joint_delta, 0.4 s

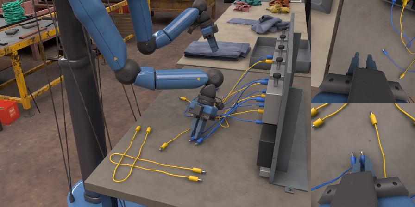R joints -22 17 72 -22 -109 130, 470 -147 19, -17 -45 -88, -93 37 -1, 13. L joints 42 1 124 14 -106 -31, 408 440 172, 38 3 -93, 8 -100 0, 24. Torso joints 775. Base. Camera 732 -1136 681, -35 82 -46, 93 37 -4

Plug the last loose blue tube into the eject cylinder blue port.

R502496521508492491487 B500500500
